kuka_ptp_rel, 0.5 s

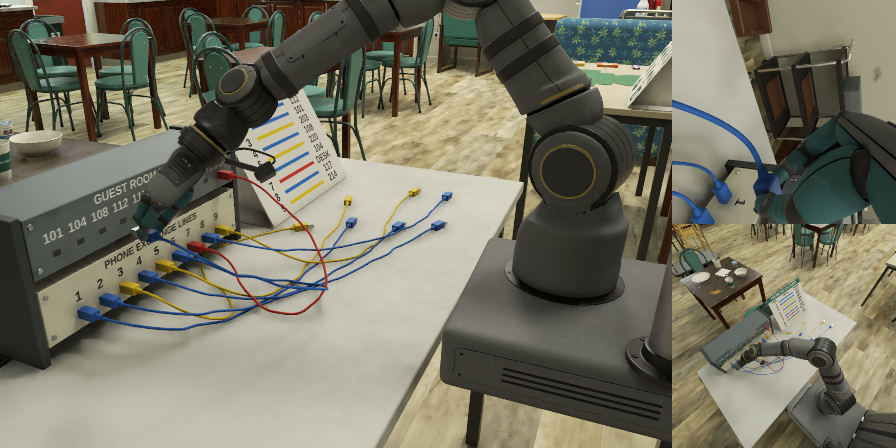R joints 14 31 36 99 35 20 -116, 563 207 995, 54 -3 -84, 5 100 0, 5, tips 13 27 105, 13 51 105, 6 38 52. Torso joints 571. Base. Camera 48 768 1312, 37 -84 -39, -91 -40 0

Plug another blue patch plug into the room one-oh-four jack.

PTP_REL {A1 -4.71, A2 11.85, A3 -3.36, A4 -17.38, A5 -5.65, A6 8.52, A7 -0.37}
GRIP(0.0)
